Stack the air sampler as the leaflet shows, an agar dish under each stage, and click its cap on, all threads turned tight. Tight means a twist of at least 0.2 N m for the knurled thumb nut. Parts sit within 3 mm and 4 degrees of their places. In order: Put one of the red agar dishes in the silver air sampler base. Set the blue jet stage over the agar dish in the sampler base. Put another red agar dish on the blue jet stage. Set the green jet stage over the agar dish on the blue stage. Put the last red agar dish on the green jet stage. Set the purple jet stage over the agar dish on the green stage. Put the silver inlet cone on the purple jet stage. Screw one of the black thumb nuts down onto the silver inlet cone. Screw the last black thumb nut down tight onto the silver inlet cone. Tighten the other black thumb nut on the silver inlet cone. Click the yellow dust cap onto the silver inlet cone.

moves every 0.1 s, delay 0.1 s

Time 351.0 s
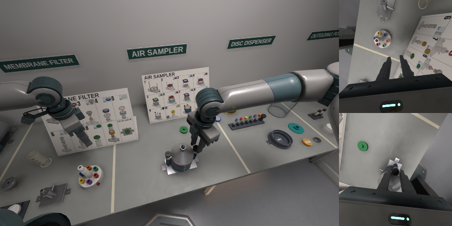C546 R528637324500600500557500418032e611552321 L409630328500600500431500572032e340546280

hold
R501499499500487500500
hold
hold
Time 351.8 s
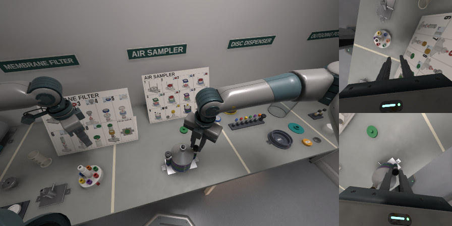C546 R528637324500600500582500443024e611551321 L409630328500600500431500572032e340546280

hold
R501499499500503500500e500498500
R501499499500521500500e500498500
R501499499500541500500
R501499499500558500500
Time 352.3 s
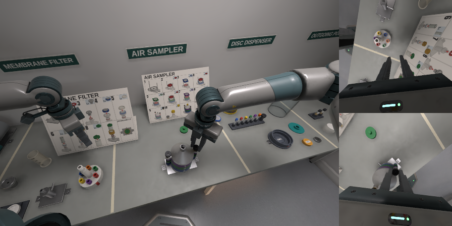C546 R528637324500600499576499435024e611550321 L409630328500600499431500572032e340546280

R501499499500566500500
R500499499500569500500e500505500
R500499499500571500500
R500499499500571500500
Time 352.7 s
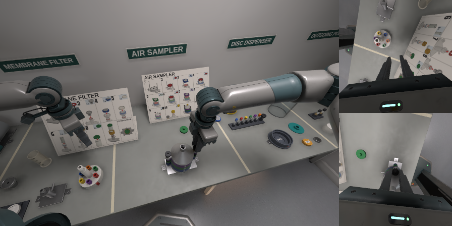C546 R528637324500600499519499402024e611552321 L409630328500600500431500572032e340546280

R500499499500571500500
R500499499500571500500
R501499500500570500500e500505500
R501499500500563500500
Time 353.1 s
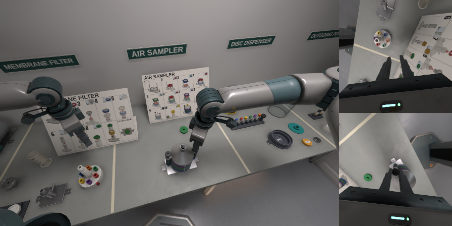C546 R528637324500600500447500415024e611555321 L409630328500600500431500572032e340546280

R501499500500555500500
R501499500500548500500
R501499500501545500500
R501499500501544500500
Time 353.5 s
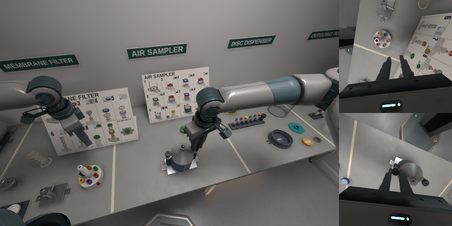C546 R528637324500600499409500459024e612556321 L409630328500600500431500572032e340546280

R501499500501544500500
R501499500501544500500e499504500
R501499500500543500500
R501499500500543500500
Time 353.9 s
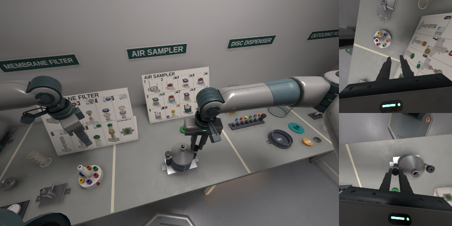C546 R528637324500600500400500504024e612558321 L409630328500600500431500572032e340546280

R501499500500543500500
R501499499500544500500e499503500
R501499499500542500500
R501499499500532500500
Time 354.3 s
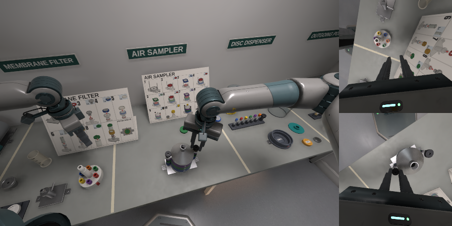C546 R528637324500600500411500546025e612559320 L409630328500600500431500572032e340546280

hold
hold
hold
hold
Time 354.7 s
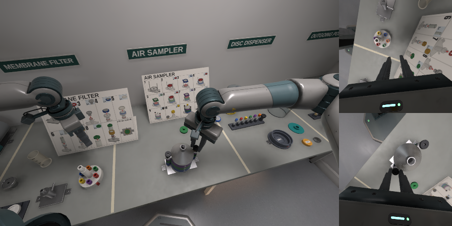C546 R528637324500600500423500564025e612560320 L409630328500600500431500572032e340546280

hold
hold
hold
R500499499
hold
R499499498
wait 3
R499499498500515500500
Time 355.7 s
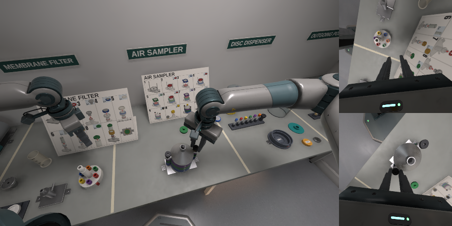C546 R528637324500600500424500565025e612560321 L408630328500600500431500572032e340546280

R499499498500527500500
R500499499500528500500
hold
hold
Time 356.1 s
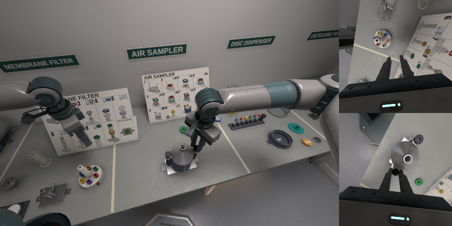C546 R528637324501600500439500579025e612561321 L409630328500600500431500572032e340546280

hold
R500499499
hold
hold
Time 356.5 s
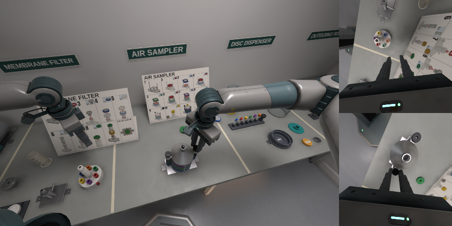C546 R528637324501600500443500582024e612561321 L409630328500600500431500572032e340546280

R500499499500501501510
R500499499500501501507
hold
hold
R501499499500496500500
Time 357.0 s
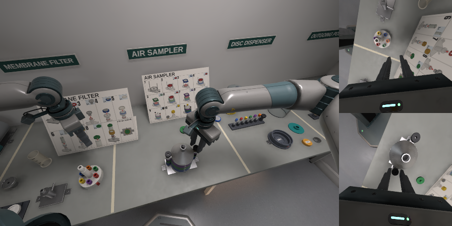C546 R528637324500600500443500582031e612561321 L409630328500600500431500572032e340546280

R501499499501478500500e498495501
R501499499501457500500
R501499499501440500500
R501499499500431500500
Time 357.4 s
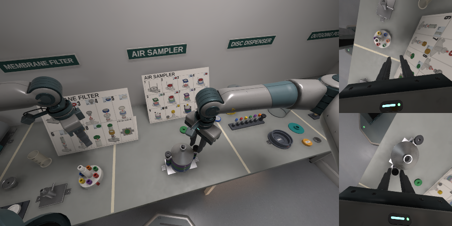C546 R528637324500600500430500572031e612560321 L409630328500600500431500572032e340546280

R501499499500427500500e499491501
R501499499500426500500
R501499499500426500500
R501500499500426500500e499491501
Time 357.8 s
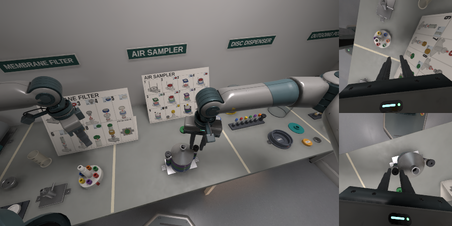C546 R528637324500600500400500506031e612558321 L409630328500600500431500572032e340546280

R501500499500426500500
R501499499500426500500
R500499499500425500500
R501499499500425500500e498493501
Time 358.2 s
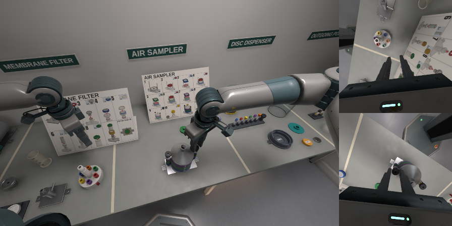C546 R528637324500600500425500434031e611555321 L409630328500600500431500572032e340546280

R501499499500425500500
R501499499500429501500
R500499499500448501500
R501500498500469501500
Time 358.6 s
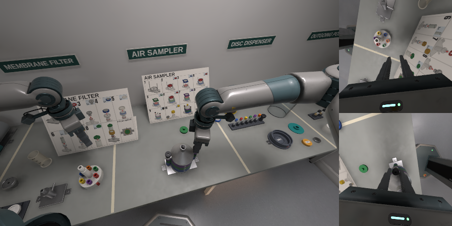C546 R528637324500600500494500400031e611554321 L409630328500600500431500572032e340546280

hold
R501500499500495500500
R501499499
hold
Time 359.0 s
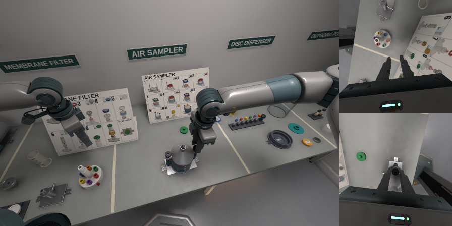C546 R528637324499600500521500402031e611553321 L409630328500600500431500572032e340546280

hold
R501499499500500500481
hold
hold
